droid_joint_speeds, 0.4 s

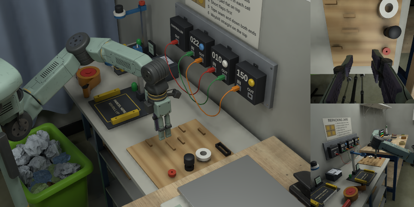R joints 1 113 84 94 68 94 -76, 551 -402 147, 3 -1 -100, -36 -93 0, 40. Torso joints 609. Camera -363 -1208 1165, 60 54 -60, 64 -77 -6

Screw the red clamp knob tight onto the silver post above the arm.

[0.48, -0.17, 0.27, -0.22, 0.12, -0.15, -0.16, 0.66, 0.000]
